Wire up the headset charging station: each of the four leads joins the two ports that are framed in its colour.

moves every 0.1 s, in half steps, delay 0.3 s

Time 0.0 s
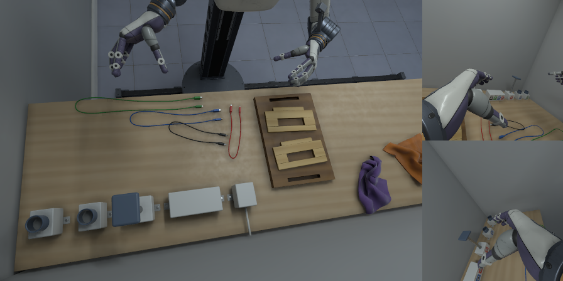C572 R469627334513543411401503487096t515488623i521606624m504606625r487607622l472604602e421588420 L577654364413536467484542589096t515512623i521394624m504394625r487393622l472396602e648699458

hold
Lm500502500
Li498500500m500519499r500511501l500502501
Li496500500m500544485r500542494l502524507
Li495500500m502556462r502564467l506554496
Li496500500m502543456r503553448l507562468
Lm502520467r502526452l504540454
Ll502514464
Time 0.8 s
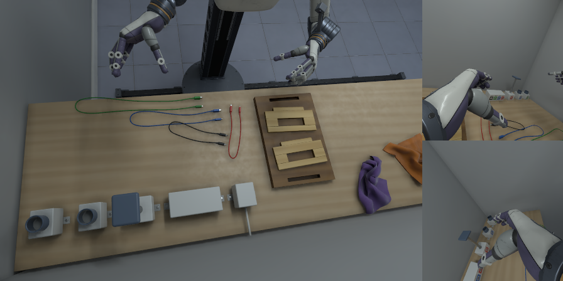C572 R469627334513543411401503487096t515488623i521606624m504606625r487607622l472604602e421588420 L577654364413536467484542589081t515512623i518394624m504437611r488434615l474420609e648699458

Lm500502493r500500492
Lm500500495l501500497
Rm500498500 Lr500499499l501500498
Ri498500500m500481499r500489501l500498501 Ll501500498
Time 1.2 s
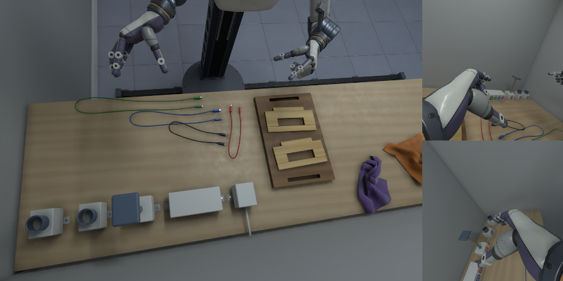C572 R469627334513543411401503487096t515488623i521606624m504606625r487607622l472604602e421588420 L577654364413536467484542589072t515512623i515395624m506457578r490460567l478462564e648699458

Ri496500500m500456485r500458494l502476507
Ri495500500m502444462r502436467l506446496 Ll500500498
Ri496500500m502457456r503447447l507438468
Rm502480467r502475452l504460454
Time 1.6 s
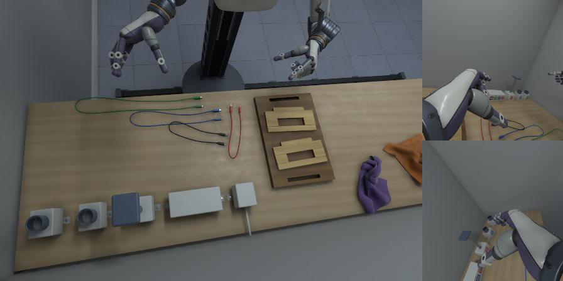C572 R469627334513543411401503487096t515488623i520606624m504596625r487601622l472603603e421588420 L577654364413536467484542589072t515512623i515395624m506456574r490460567l479462562e648699458

Rl502486464 Ll500499499
Rm500498493r500500493
Rm500500495r500500498l501500497
Rl501500498 B500496500
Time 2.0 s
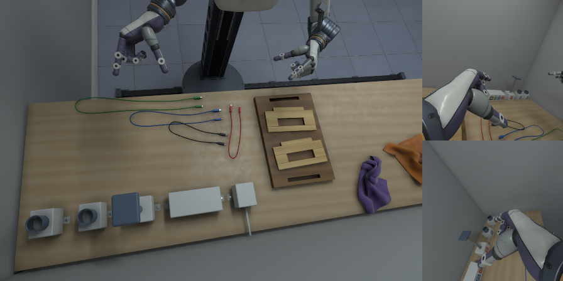C572 R469627334513543411401503487072t515488623i516605624m506544580r490540571l478538570e421588420 L577654364413536467484542589072t515512623i515395624m506456574r490460566l479462561e648699458

Rr500500499l501500498 B500486500
B500471500
Rl500500498 B500457500
B500445500
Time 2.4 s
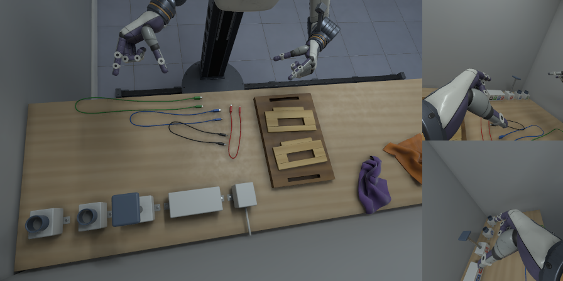C572 R469627334513543411401502487072t515488623i515605624m506544574r490540567l479538562e419588419 L576654364413536467484542589072t515512623i515395624m506456574r490460566l478461560e646699458

B500438500
Rl500501499 B500436500
B500438500
B500443500
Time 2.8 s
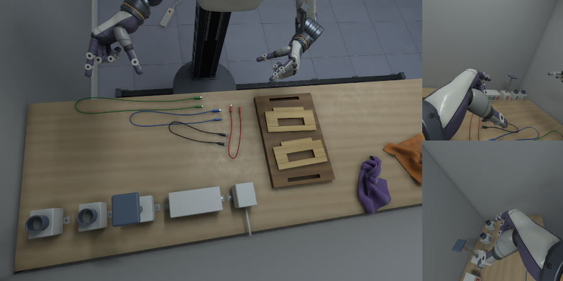C572 R447627331513543411401503487072t515488623i515605624m506544574r490540566l479538561e398588416 L555654361413536467484542589072t515512623i515395624m506456574r490460566l478461560e625699455

B500451500
B500463499
B500477499
hold
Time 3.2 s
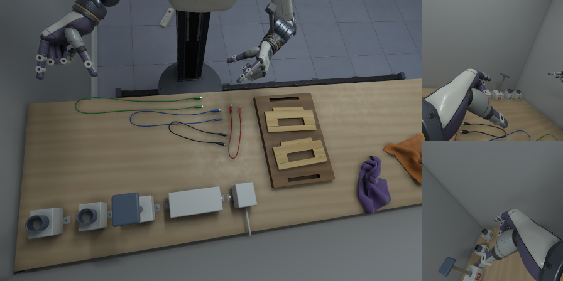C572 R425627328513543411401503487072t515488623i515605624m506544574r490540566l478539560e380588414 L533654358413537467484542589072t515512623i515395624m506456574r490460566l478461560e607699453

hold
hold
hold
hold
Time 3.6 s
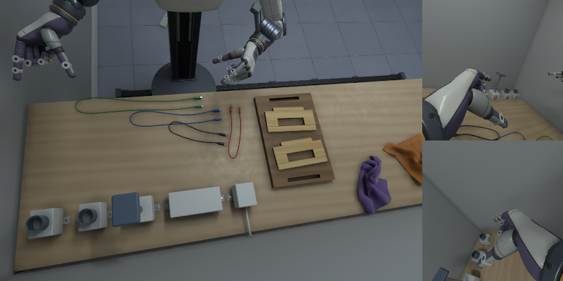C572 R417628327513543411401503487072t515488623i515605624m506544574r490540566l478539560e369589412 L525654357413537467484542589072t515512623i515395624m506456574r490460566l478461560e596699451

hold
hold
hold
hold
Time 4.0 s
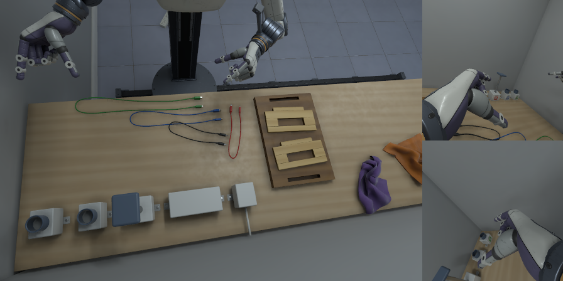C572 R417628327513543411401503487072t515488623i515605624m506544574r490540566l478539560e369588412 L525654357413537467484542589072t515512623i515395624m506456574r490460566l478461560e596699451

hold
L496496501501500504500
L493490503504502511500
L491484505505504519500e498502500
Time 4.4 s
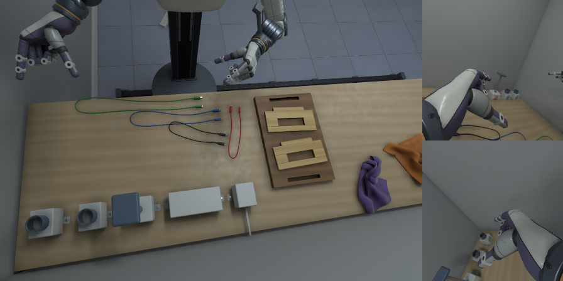C572 R418627327513543411401503487072t515488623i515605624m506544574r490540566l478539560e369588412 L526654357413536467484542589072t515512623i515395624m506456574r490460566l478461560e596699451

L489478506507506528500e500500500
L486472510510508536500e498502502
L484466511513510545500e491504503
L483460513516512551500e489506502
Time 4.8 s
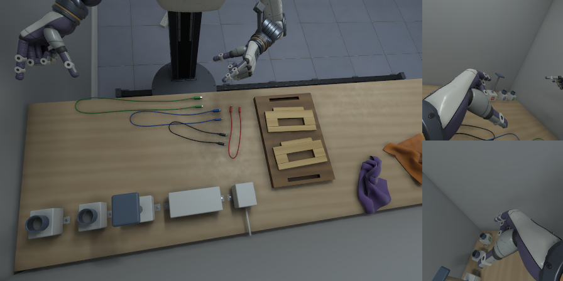C572 R418627327513543411401503487072t515488623i515605624m506544574r490540566l478539560e369588412 L524652358410530469482539590072t515512623i515395624m506456574r490460566l478461560e595700451

L485454514518514558500e487506502
L489448514523516565500e488506500
L493442515526520573500e486506502
L502440514527524578500e486508502
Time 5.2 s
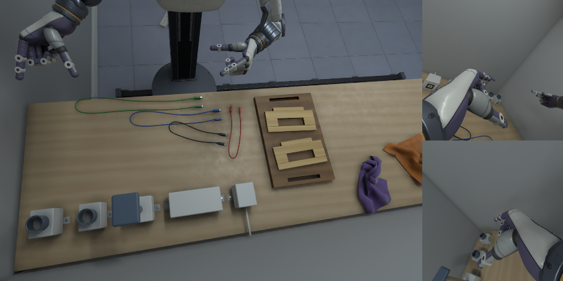C572 R418627327513543411401503487072t515488623i515605624m506544574r490540566l478539560e369589412 L521644360403504477479525595072t515512623i515395624m506456574r490460566l478461560e594700451

L510440514530528584500e484508501
L518442511533532589500e482508501
L527444509537536594500e481508503
L536448504538538600500e479508503
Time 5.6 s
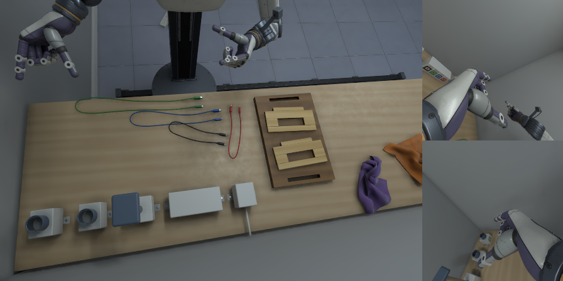C572 R418627327513543411401503487072t515488623i515605624m506544574r490540566l478539560e369588412 L521630364412455488489495599072t515512623i515395624m506456574r490460566l478461560e591702451

L543456499539544604500e479508503
L550466494538548608500e477510502
L557478489538552610500e477510502
L560492484538554612500e477510502
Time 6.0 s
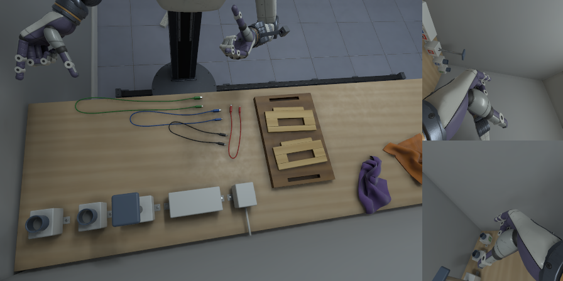C572 R418627327513543411401503487072t515488623i515605624m506544574r490540566l478539560e369588412 L529618365452413489524475594072t515512623i515395624m506456574r490460566l478461560e586704452

L558506480535556616500e475510502
L557522473534558620500e475508502
L549536472532558619500e475508502
L544548471528556622500e473508503
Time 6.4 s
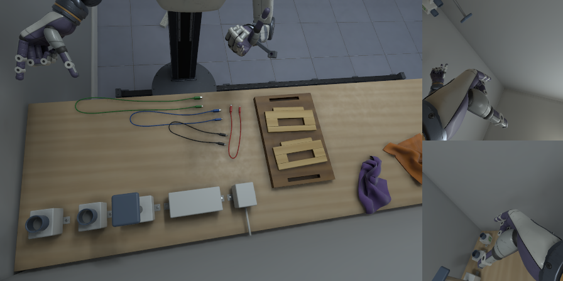C572 R418627327513543411401503487072t515488623i515605624m506544574r490540566l478539560e369588412 L542616361516406471569490572072t515512623i515395624m506456574r490460566l478461560e582706452

L533558471526554622500e471508503
L525568470521552625500e469508503
L515574472519548623500e471508503
L504578476517542623500e471506501
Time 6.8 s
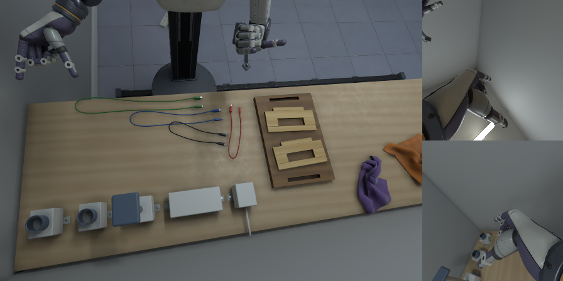C572 R418627327513543411401503487072t515488623i515605624m506544574r490540566l478539560e369588412 L553626355561447441580540545072t515512623i515395624m506456574r490460566l478461560e577707453

L495580481516536620500e471506503
L490582486514530620500e469506503
L486582489513522616500e469506503
L485580495511512612500e469506501
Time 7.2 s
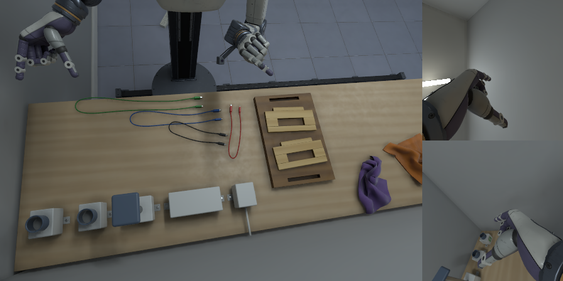C572 R418627327513543411401503487072t515488623i515605624m506544574r490540566l478539560e369588412 L554640349561500421545582534072t515512623i515395624m506456574r490460566l478461560e573708453

L484578501512504608500e469504501
L487578506513496604500e467504502
L490576510514488598500e467504502
L495574515513480590500e465504500
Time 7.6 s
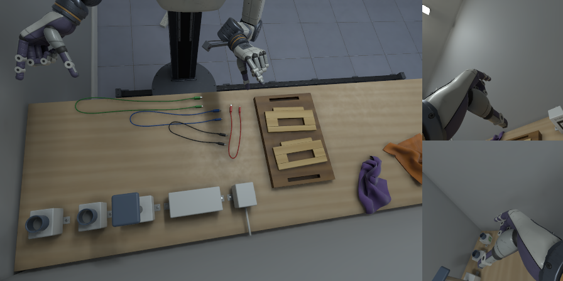C572 R418627327513543411401503487072t515488623i515605624m506544574r490540566l478539560e369588412 L550659348529546416475588540072t515512623i515395624m506456574r490460566l478461560e567709454

L500570522512472581500e465504500
L504566525514466571500e464504500
L507560530514464561500e465502500
L507554530514466551500e467500500
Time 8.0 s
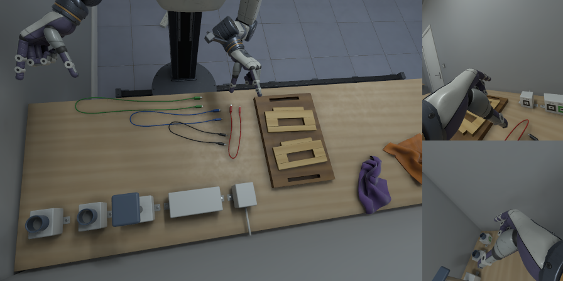C572 R418627327513543411401503487072t515488623i515605624m506544574r490540566l478539560e369588412 L548673350506562422430559541072t515512623i515395624m506456574r490459566l478461560e562710454

L507548530513466543500e471500501
L505540527512468537500e474500498
L504532525509472530500e478500498
L504526523508478524500e482500499
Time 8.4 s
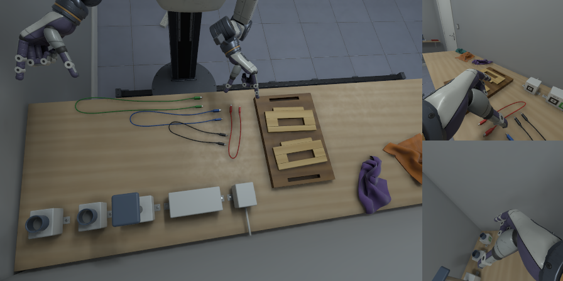C572 R418627327513543411401503487072t515488623i515605624m506544574r490540566l478539560e369589412 L549685356497569428405520523072t515512623i515395624m506456574r490459566l478461560e555710455

L503520517507484515500e486500500
L502514513506488511500e490500498
L501508506
hold
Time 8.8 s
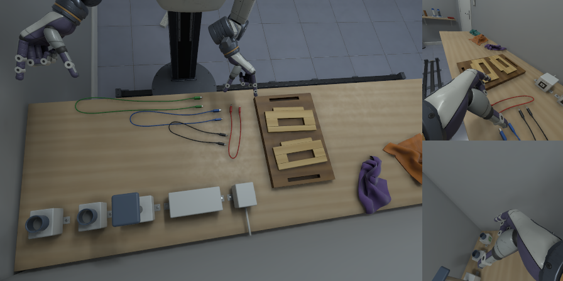C572 R418627327513543411401503487072t515488623i515605624m506544574r490540566l478539560e369589412 L550690360496572431401504510072t515512623i515395624m506456574r490459566l478461560e552710455

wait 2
R500502500
R500506500503500496500
R500512500504500490500
R498520500507500485500e493512507
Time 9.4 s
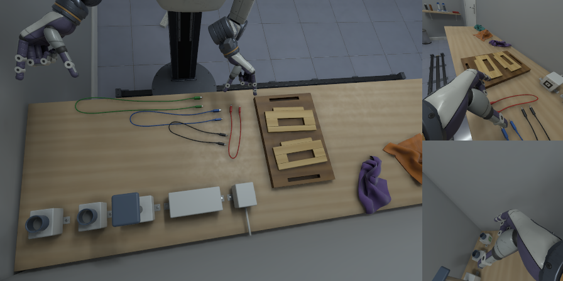C572 R418627327513543411401503487072t515488623i515605624m506544574r490540566l478539560e369588412 L550692362496573432400500506072t515512623i515395624m506456574r490459566l478461560e551710455

R498528502510502477500e490514510
R501536504513502470500e490518512
R507544505517502462500e486528512
R513550506518502456500e482534513
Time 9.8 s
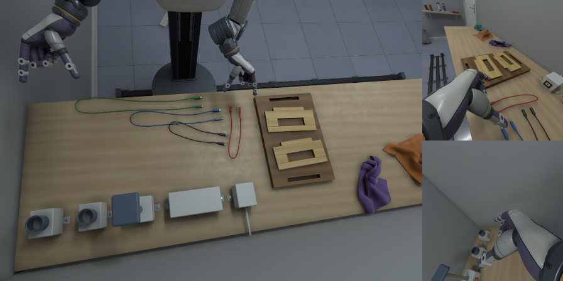C572 R417631327516545412401512488072t515488623i515605624m506544574r490540566l478539560e368590413 L550692362496573432400500506072t515512623i515395624m506456574r490459566l478461560e551710455

R519554507519502448500e481538515
R527556509520502441500e481544515
R539554509522504431500e479550515
R553548511523504423500e482558511
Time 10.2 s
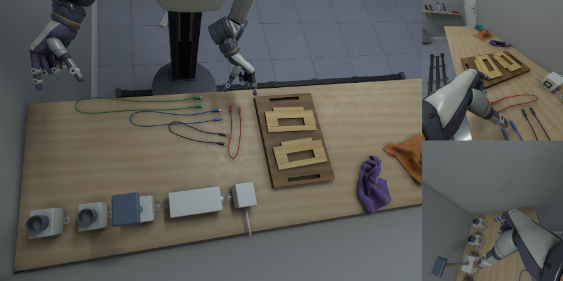C572 R420640328528549417408539492072t515488623i515605624m506544574r490540566l478539560e365596416 L550692362496573432400500506072t515512623i515395624m506456574r490459566l478461560e551710455

R565538511524504417500e482562511
R578526509524506409500e485568506
R586510507525508403500e488572500
R595492504526508395500e490582496
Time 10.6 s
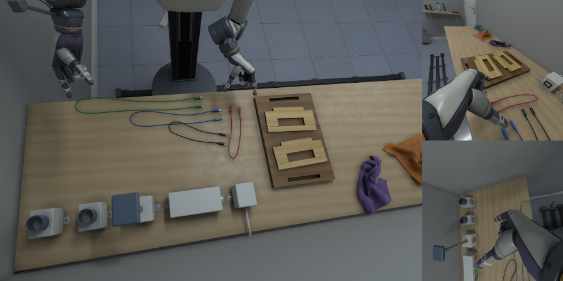C572 R430649331548542423438578503072t515488623i515605624m506544574r490540566l478539560e361606418 L550692362496573432400500506072t515512623i515395624m506456574r490459566l478461560e551710455

R595470500529508389500e495584491
R592448494530510385500e498584486
R586428484535512382500e504584478
R573414476537514379500e511584473
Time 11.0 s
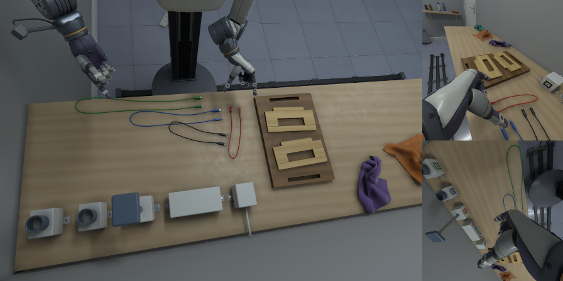C572 R448648332564516425500598521072t515488623i515605624m506544574r490540566l478539560e359620418 L550692362496573432400500506072t515512623i515395624m506456574r490459566l478461560e551710455

R559404465543514378500e519586463
R542400456548514376500e523584459 L500500500
R528402446554512377500e531582451
R515414434561512379500e538578444
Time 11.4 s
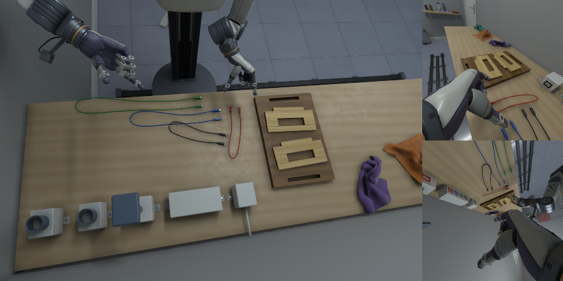C572 R460634329559489420562570536072t515488623i515605624m506544574r490540566l478539560e360632414 L550692362496573432400500506072t515512623i515395624m506456574r490459566l478461560e551710455

R509432424569510384500e545576439
R510454419574508389500
R517478416578504398500e559558429
R529504416585502405500e564548426
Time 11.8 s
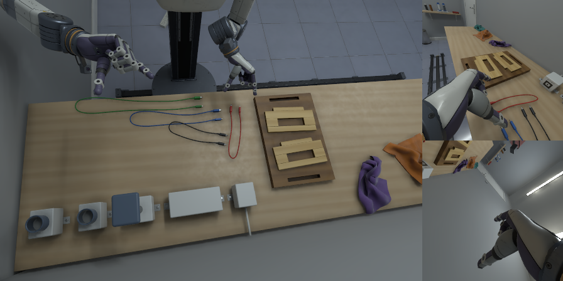C572 R464616318538482409591490540072t515488623i515605624m506544574r490540566l478539560e365646406 L550692362496573432400500506072t515512623i515395624m506456574r490459566l478461560e551710455

R548526421592498416500e570540423
R570546433594494427500
R594560449596490437500
R613570469598486450500
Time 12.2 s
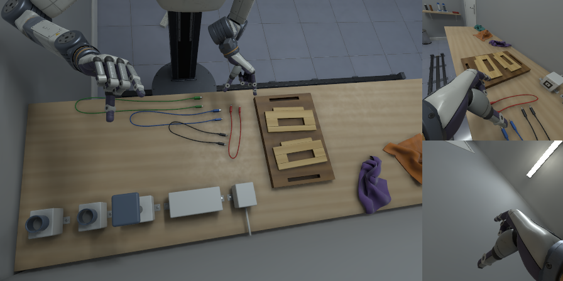C572 R468614301532510406561421512072t515488623i515605624m506544574r490540566l478539560e376657393 L550692362496573432400500506072t515512623i515395624m506456574r490459566l478461560e551710455

R623576491598484460500
R611582505597486470500
R580588508598492474500
R544588504597500478500
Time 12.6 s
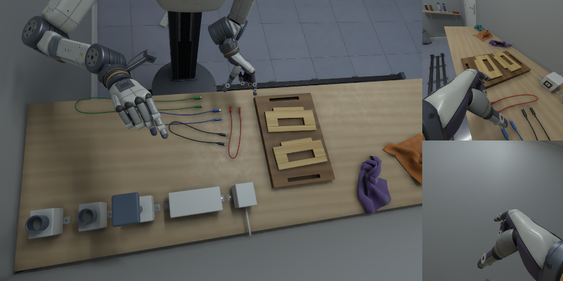C572 R487627293550549429527413460072t515488623i515605624m506544574r490540566l478539560e390661378 L550692362496573432400500506072t515512623i515395624m506456574r490459566l478461560e551710455

R520586503594504482500e526488478
R512578512588506487500e518484481
R511566520583506490500e515482482
R511556528579504491500e517484483
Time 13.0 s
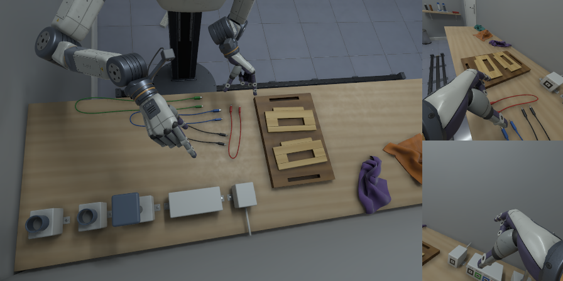C572 R501644296563572471517450415072t515488623i515605624m506544574r490540566l478539560e401660369 L550692362496573432400500506072t515512623i515395624m506456574r490459566l478461560e551710455

R511544532574504493500e515484484
R508538536568504495500e515486486
R508528538561502498500e515486486
R508520538555500499500e512488488
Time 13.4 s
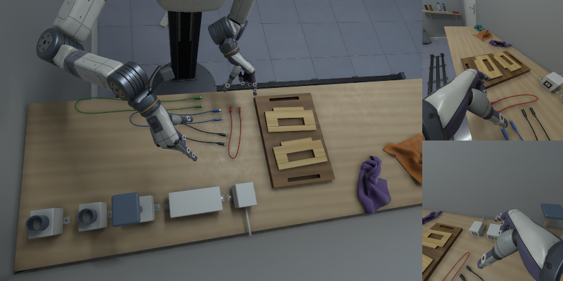C572 R504657301569572508512500401072t515488623i515605624m506544574r490540566l478539560e404657365 L550692362496573432400500506072t515512623i515395624m506456574r490459566l478461560e551710455

R506514536549500500500e510488490
R505508531543500499500e510490492
R502504527536500500500e509492493
R502502525531498499500e507492493
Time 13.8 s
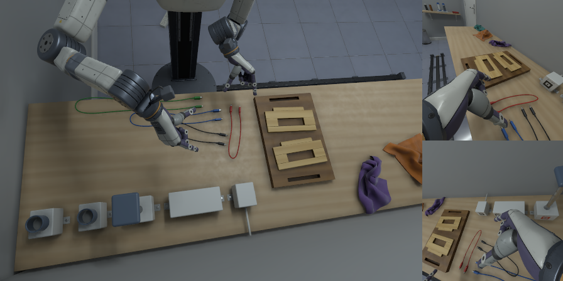C572 R505662310570562534511539408072t515488623i515605624m506544574r490540566l478539560e407655363 L550692362496573432400500506072t515512623i515395624m506456574r490459566l478461560e551710455

R501500518524498500500
R502500514518498501500
R501498508512500502500
hold
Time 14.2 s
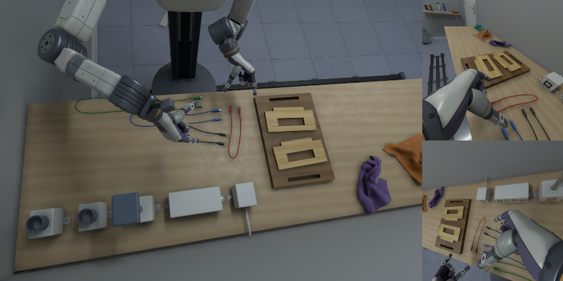C572 R506662316570552549511560421072t515488623i515605624m506544574r490540566l478539560e409653361 L550692362496573432400500506072t515512623i515395624m506456574r490459566l478461560e551710455

hold
hold
R500506500t500506502i500488502 L500504502t500494502i500512502
R500510500t500512501i500483501 L499508504t500488501i500517501
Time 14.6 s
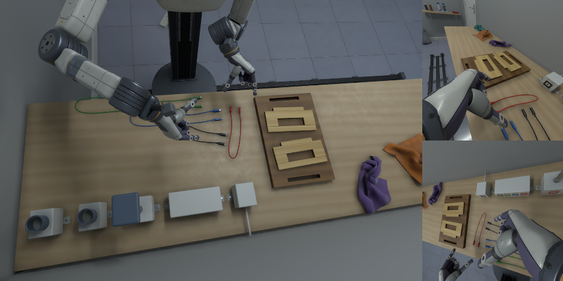C572 R506662317570549552511564424072t515488623i515605624m506544574r490540566l478539560e409653361 L550692362496573432400500506072t515512623i515395624m506456574r490459566l478461560e551710455

R500518502i500485501 L499514506i500515501
R500522502t500511500i500489500 L499518508t500489500i500511500
R500526500t500510500i500487500 L499520508t500490500i500513500
R500526498t500513500i500488500 L499520508t500487500i500512500
R500526500t500512500i500489500 L498520510t500488500i500511500
